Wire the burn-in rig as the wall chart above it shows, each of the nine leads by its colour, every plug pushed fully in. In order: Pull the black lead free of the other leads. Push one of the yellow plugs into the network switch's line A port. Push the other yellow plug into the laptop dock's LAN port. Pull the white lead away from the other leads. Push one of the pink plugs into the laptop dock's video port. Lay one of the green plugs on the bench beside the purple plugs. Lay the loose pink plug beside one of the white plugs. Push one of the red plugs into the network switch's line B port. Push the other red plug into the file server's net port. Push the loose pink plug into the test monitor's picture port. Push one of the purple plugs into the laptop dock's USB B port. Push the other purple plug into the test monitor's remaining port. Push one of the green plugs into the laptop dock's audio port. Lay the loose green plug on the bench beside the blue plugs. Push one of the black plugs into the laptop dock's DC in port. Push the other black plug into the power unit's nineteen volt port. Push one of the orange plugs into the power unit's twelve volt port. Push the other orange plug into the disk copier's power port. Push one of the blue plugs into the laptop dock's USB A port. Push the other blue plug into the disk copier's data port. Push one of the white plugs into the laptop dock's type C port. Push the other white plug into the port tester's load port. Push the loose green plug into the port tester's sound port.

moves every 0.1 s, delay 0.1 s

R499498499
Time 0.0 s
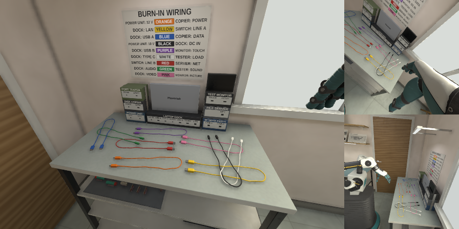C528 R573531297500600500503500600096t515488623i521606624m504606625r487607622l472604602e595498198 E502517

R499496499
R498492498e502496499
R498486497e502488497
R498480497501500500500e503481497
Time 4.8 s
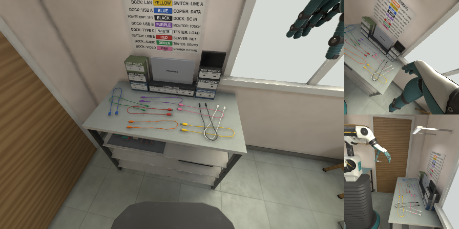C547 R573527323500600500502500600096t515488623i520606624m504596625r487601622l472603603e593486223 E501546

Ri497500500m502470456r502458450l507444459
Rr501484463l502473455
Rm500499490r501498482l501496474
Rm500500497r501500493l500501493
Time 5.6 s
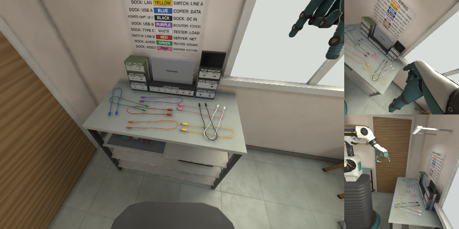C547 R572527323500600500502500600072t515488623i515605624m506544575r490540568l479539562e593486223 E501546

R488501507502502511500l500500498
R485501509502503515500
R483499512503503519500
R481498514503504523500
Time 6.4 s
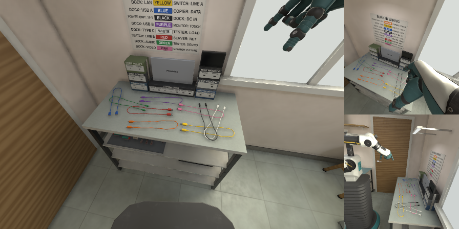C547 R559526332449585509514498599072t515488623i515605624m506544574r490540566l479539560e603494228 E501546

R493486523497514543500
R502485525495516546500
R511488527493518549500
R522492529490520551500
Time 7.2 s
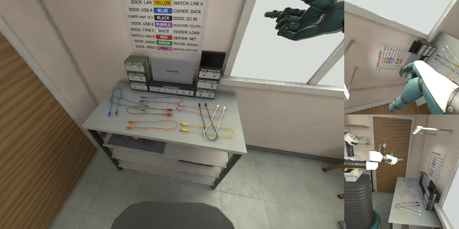C547 R569517356415478548528558576072t515488623i515605624m506544574r490540566l479539560e622522237 E501546

R555565523472526557500
R550583515469526557500
R541599504466526555500
R529612493463526554500
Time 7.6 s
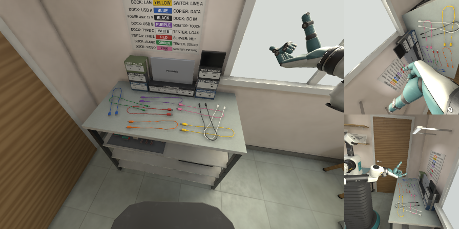C547 R592537366465454582493588547072t515488623i515605624m506544574r490540566l479539560e628545238 E501546

R518614482463526552500e499551494
R512602475465527548500e496551494
R512584475469529545500e492549495
R516562482475531541500e488545498
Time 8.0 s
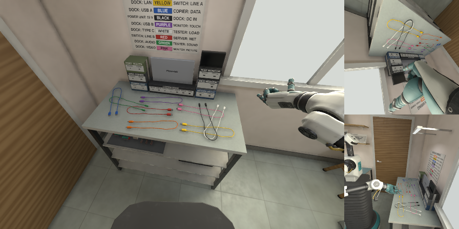C547 R607591361527507596430570514072t515488623i515605624m506544574r490540566l479539560e627568235 E501546

R520546489480532538500
R518536495483532536500
R511531498484531535500
R501530500485528534500
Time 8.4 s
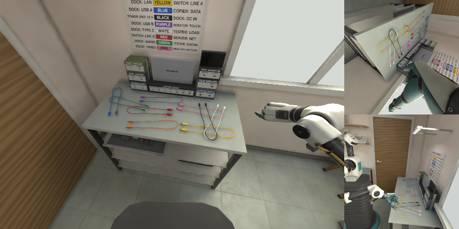C547 R615614355546552572412534532072t515488623i515605624m506544574r490540566l479539560e622587236 E501546

R491529501484526533500
R482526502484523531500
R474522504484520530500
R469519505483517528500
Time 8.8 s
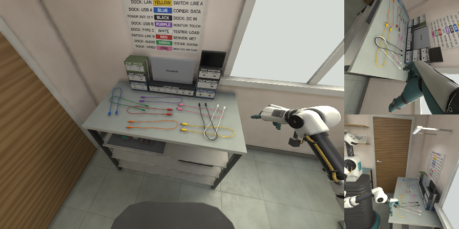C547 R612630353530589535424500565072t515488623i515605624m506544574r490540566l479539560e612602245 E501546

R466515505483515526500
R464510505484512524500
R464507505485510521500
R465504505486508518500
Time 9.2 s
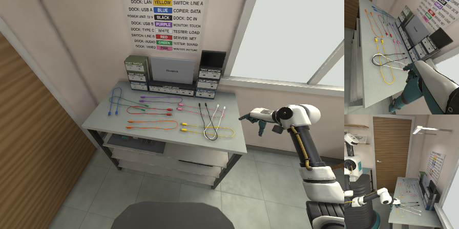C547 R598638354497600508443492582072t515488623i515605624m506544574r490540566l479539560e601611256 E501546

R467501504487506516500
R470499504489505514500
R474498503490504511500
R478497502492503509500
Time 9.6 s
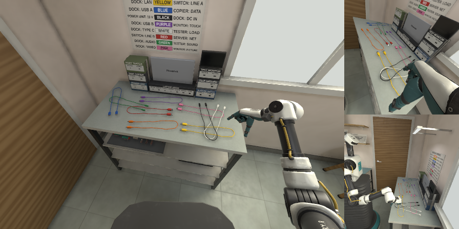C547 R583639356472596490453495588072t515488623i515605624m506544574r490540566l479539560e593614265 E501546

R482496501494502507500
R487496501496501505500
R493497500497500502500
R496498499499500501500
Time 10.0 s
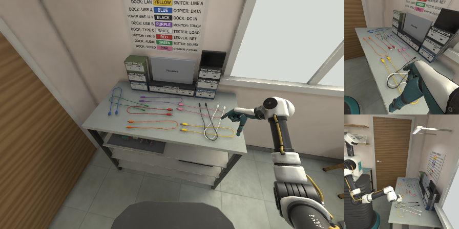C547 R575638357462591482456499590072t515488623i515605624m506544574r490540566l479539560e589615269 E501546

hold
hold
hold
hold
hold
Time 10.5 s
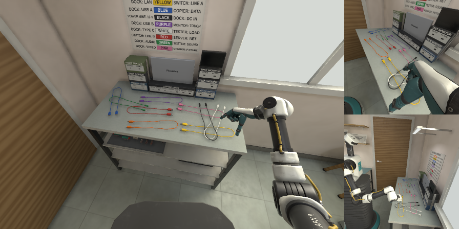C547 R574638357461590481456500590072t515488623i515605624m506544574r490540566l479539560e588615269 E501546

hold
R498497498
hold
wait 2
R499506501500500499500t500509501i500486501
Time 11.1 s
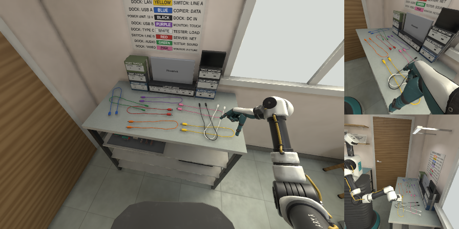C547 R574638356461590481456500590072t515488623i515605624m506544574r490540566l479539560e588615269 E501546

R498515503501500498500t500512501i500484500
R497525506502500497500t500513501i500486496
R496533507502500496500t500510497i501486483
R495541508503501495500t500511490i501489484
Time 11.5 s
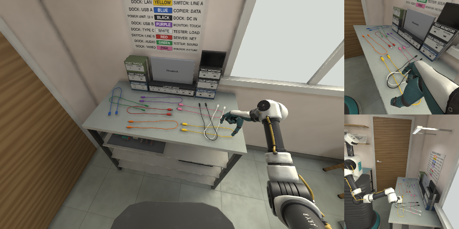C547 R574644358463591482456500590052t515500624i515588623m506544574r490540566l479539560e585616270 E501546

R494545509503501494500t501513483i501491489
R493541507503500494500i501490497
R493532504502500494500t500511492i501488500
R493523500502500496500t500510497i501489500
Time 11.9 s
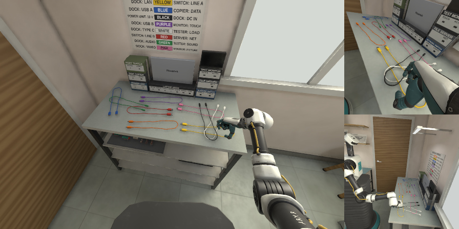C547 R572664362470594486456500590027t516516608i517571608m506544574r490540566l479539560e577620272 E501546

R494514498501500497500t501510499i501495500
R496506498t501508500i500497500
Rt501506500
Rt500500499i500497499
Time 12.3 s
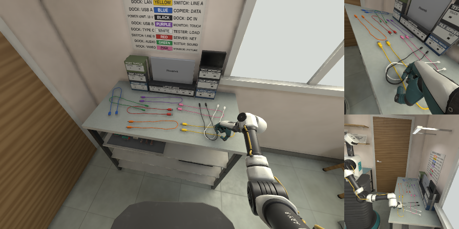C547 R570670362474596486456501590011t517528607i518564608m506544574r490540566l479539560e573622271 E501546

Rt501504497i502491496m500500498r500501498l500500498
Rt500501499i500498499m500499500r500501500l500500499
Rt501507498i501495498m500500499r500500499l500500498
Rt500500501i499505502m500500501r500500501l500500501
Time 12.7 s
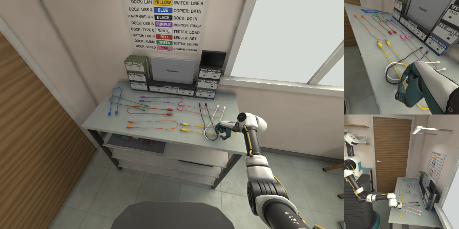C547 R570670362474596487456501590005t518531605i519558606m506543574r490541565l478539559e573622271 E501546

hold
hold
hold
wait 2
R490503491
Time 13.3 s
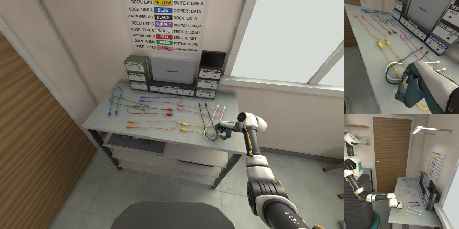C547 R570670362474596487456501590007t518531606i518563608m506543574r490541566l478539560e573622271 E501546

R482508484501499500500
R483510485
R491508493
R497506498
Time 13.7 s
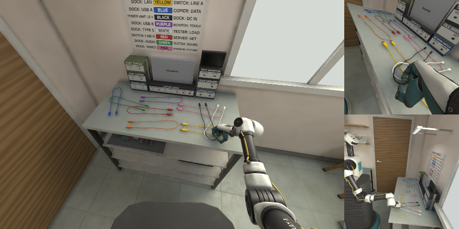C547 R565673358474596487456500590007t518531606i518563608m506543574r490541566l478539560e571625266 E501546

R499504499
hold
R499500499
R499499499t500504500i501495500
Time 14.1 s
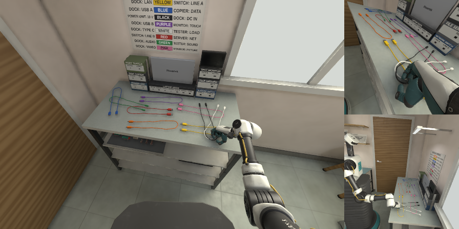C547 R565676357474596487456500590007t518531606i518563608m506543574r490541566l478539560e570626266 E501546

hold
Rt500504500i500495500
Ri500495500
Rt500502500i500495500
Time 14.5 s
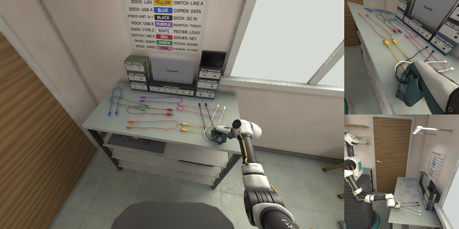C547 R565676357474596487456500590001t518535606i519558608m506543574r490541566l478539560e570626266 E501546

Ri501495500
Rt500500499i500498499
Rt501507496i502492495m500500498r500500498l501500498
Rt500503501i501495499m500500501r500499500l501500500
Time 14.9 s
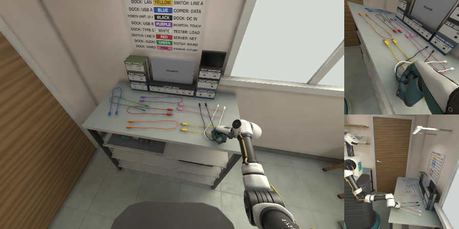C547 R565676357474596487456500590000t518537606i519553608m506543574r490541566l478539560e570626266 E501546

Rt500500502i500499501m500500501r500500501
Rt500507497i500493496m500500499r500500499l500501500
R499496499t502516490i503485489m500500497r500500497l500500498
R499493499t503522485i505481484m500500497
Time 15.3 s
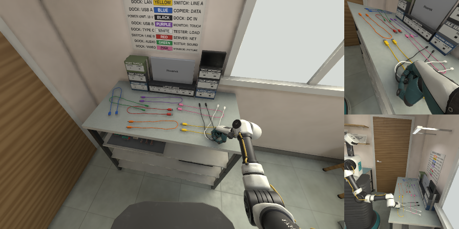C547 R565676357474596487456500590000t518538607i519551608m506543574r490540566l479539559e570626266 E501546

R499483499i505481484m500500497r500500497l501500497
R499475499m500500497r500500497
R500480499m500500497r500500497l501501498
Rm500500497r500500497l500500498
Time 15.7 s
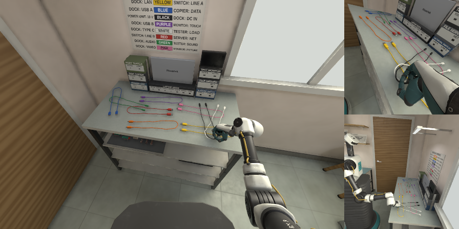C547 R565670357474596487456500590000t518539606i519551608m506543570r490540562l479539556e571626265 E501546

R499498499m500500497l500500498
Rm500500497r500501497l500500498
R498498499m500500497l500501498
R497495496500500501500
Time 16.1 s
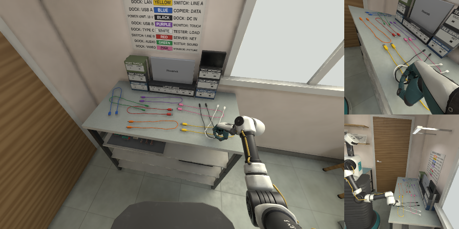C547 R565669357474596487456500590000t518539606i519551608m507544566r491540558l479540553e572625266 E501546

R496490493m500501498r499501499l500501499
R495485489499500502500l500501499
R493481485m500501499r499501499
R491477482499500502500r500501499l500501499
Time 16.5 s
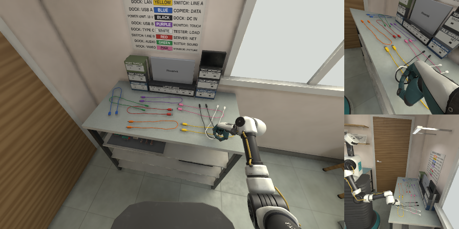C547 R564665355472595487456500590000t518539606i519551608m507544563r490541557l478541552e573626263 E501546

R491474481498501503500i505480484r500502499
R491473481498500504500
R491472481498500504500
R491470482498500503500
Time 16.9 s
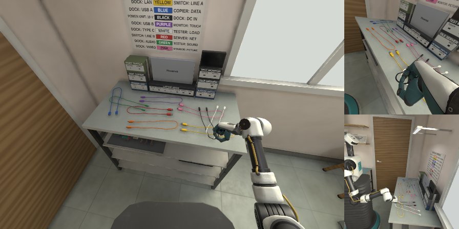C547 R561657348469594485457500590000t518539607i519551608m507545563r490543556l478542551e577627257 E501546

R492471482498500503500t503522485i505480483
R492470483498500503500
R493470484498500504500
R494469486499499504500
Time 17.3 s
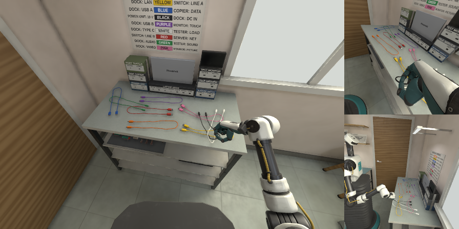C547 R557643340464592483457500590000t517539607i519551609m507545563r490543556l478542551e583626252 E501546

R494469486498499503500
R494469486498500503500
R494469487498500504500
R495473489
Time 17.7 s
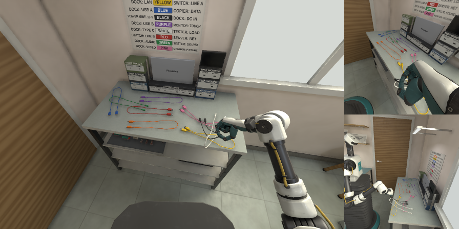C547 R555631334460590481456500590000t517539607i519551609m507545563r490543556l478542551e592621250 E501546

R496477491499500502500
R497482493499500502500
R498487495
R498493498
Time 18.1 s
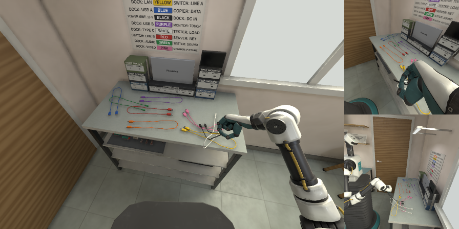C547 R553621330457588479457500590000t517539607i519551609m507545563r490543556l478542551e600615248 E501546

hold
hold
hold
hold
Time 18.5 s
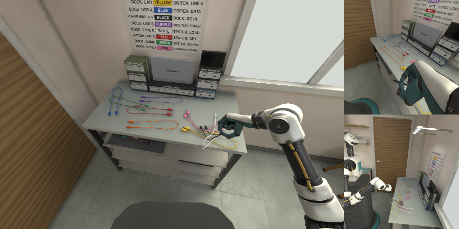C547 R553620329457588479456500590000t517539607i519551609m507545563r490543556l478542551e601614248 E501546

hold
R499499500
hold
hold
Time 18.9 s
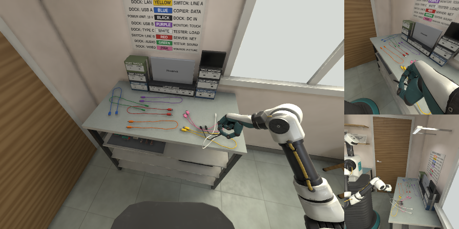C547 R553620330457588479456500590000t517539607i519551609m507545563r490543556l478542551e601614248 E501546

R499494502500500501500
R500489504500501501500
R501483506499502501500
R501478508499502502500
